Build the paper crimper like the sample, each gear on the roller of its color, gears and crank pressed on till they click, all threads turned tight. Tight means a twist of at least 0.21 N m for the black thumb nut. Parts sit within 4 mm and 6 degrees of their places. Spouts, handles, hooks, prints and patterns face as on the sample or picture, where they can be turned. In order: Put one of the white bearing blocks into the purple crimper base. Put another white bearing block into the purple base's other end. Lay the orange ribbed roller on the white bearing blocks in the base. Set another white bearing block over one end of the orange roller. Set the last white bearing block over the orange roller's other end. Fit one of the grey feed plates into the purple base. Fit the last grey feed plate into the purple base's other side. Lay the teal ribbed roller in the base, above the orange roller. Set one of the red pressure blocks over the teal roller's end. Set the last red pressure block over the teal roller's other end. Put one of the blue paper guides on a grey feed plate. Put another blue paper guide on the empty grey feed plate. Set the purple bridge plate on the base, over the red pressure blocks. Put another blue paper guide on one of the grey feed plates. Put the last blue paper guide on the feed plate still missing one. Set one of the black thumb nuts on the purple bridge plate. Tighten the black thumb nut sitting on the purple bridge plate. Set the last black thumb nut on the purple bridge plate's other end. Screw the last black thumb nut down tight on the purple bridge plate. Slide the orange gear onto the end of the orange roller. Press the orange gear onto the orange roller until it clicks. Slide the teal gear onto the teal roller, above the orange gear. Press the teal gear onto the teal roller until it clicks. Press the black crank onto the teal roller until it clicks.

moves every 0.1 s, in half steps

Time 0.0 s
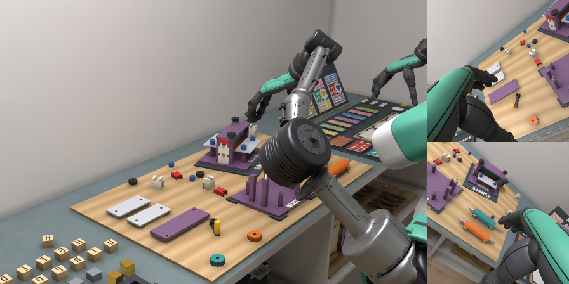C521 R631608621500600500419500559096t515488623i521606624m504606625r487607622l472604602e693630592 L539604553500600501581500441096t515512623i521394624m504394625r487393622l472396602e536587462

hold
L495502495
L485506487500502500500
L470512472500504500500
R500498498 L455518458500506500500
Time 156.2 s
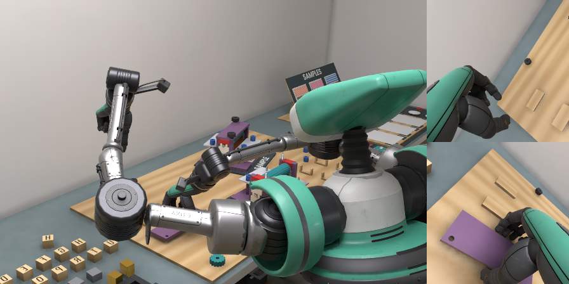C521 R481679562500600501423499564064t515508624i521587626m504586626r487587622l473584611e577626585 L443627569500600501540501408015t515474624i515432626m507456574r490460566l478461560e458623475

Rt500505500i500496500m500495500r500495500l499501499
R500498500t500505500i500496500m500495500r500495500l499503498
Rt500505500i500495500m500495500r500495500l499504498
Rt500499500i500495500m500494500r500495500l499508498
Ri500495500m500499500r501500500
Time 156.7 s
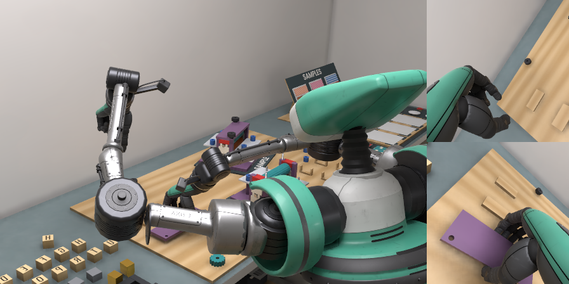C521 R481679562500600501423499564056t515510624i521581626m504580626r487580622l473586610e577627585 L443627569500600501540501408015t515474624i515432626m507456574r490460566l478461560e458623475

Rt500504500i500499500r500499500
Rt500513499i500498499m500499499r500499500
Rt501520498i500495499m500496499r500498500
R500494500t501519498i500493500m500495499r500497500
R500482500t500518498i500491500m500493499
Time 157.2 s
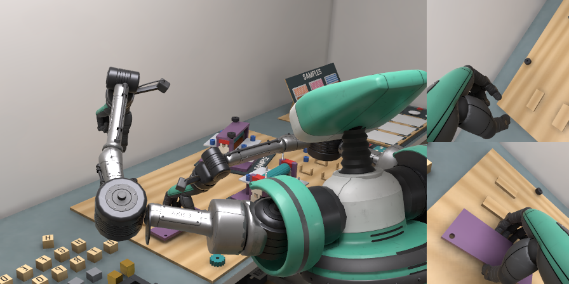C521 R481678562500600501423500564053t516513624i521582625m504581626r487581622l472590609e577627585 L443627569500600500540501408015t515474624i515432626m507456574r490460566l478461560e458623475

R502462502498500500500i500490499
R509440506
R526428517
R548434533e546466533
R567446547e565472546
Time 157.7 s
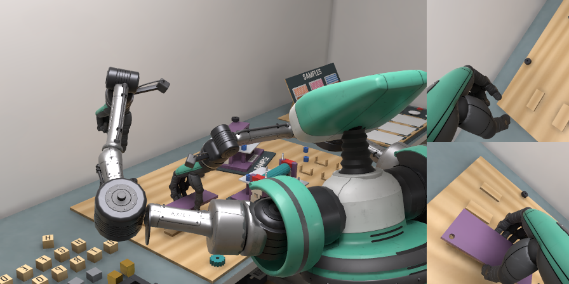C521 R488664566500600500423500564053t516513624i521581625m504581626r487580622l472590609e582622589 L443627569500600501540501408015t515474624i515432626m507456574r490460566l478461560e458623475

R579452555e576480550
R582452559e581484547
R584452558e584488542
R584452558e587488535
R583454556e590490530
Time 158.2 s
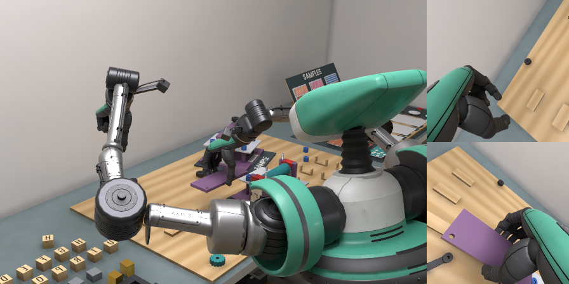C521 R509652581500600500423500564053t516513624i521581625m504581626r487580622l472590609e603618600 L443627569500600501540501408015t515474624i515432626m507456574r490460566l478461560e458623475

R584454558t499518497r501497499e589494525
R584456558e588496519
R584456560e588496512
R586462560500500498500
R586472560
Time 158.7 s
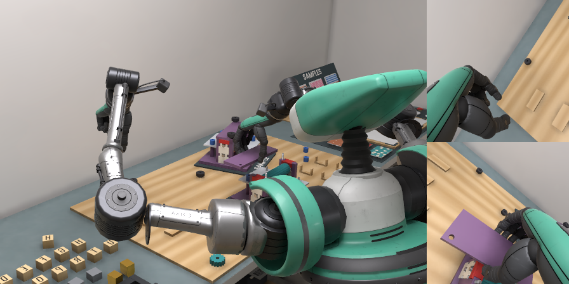C521 R530642595500600500423500564053t516512624i521580625m504580626r488580621l472590609e626617604 L443627569500600501540501408015t515474624i515432626m507456574r490460566l478461560e458623474

R584484558
R576502554
R562522542
R543538528e552520493
R521540514
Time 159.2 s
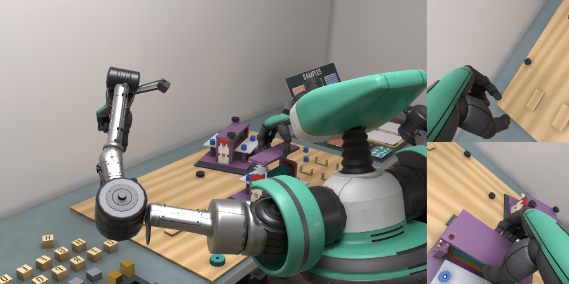C521 R546647606500600499423500564053t516512624i521580625m504580626r488580621l472590609e645623603 L443627569500600500540501408015t515474624i515432626m507456574r490460566l478461560e458623475

R505532503500500498500
hold
hold
hold
hold
R500500500
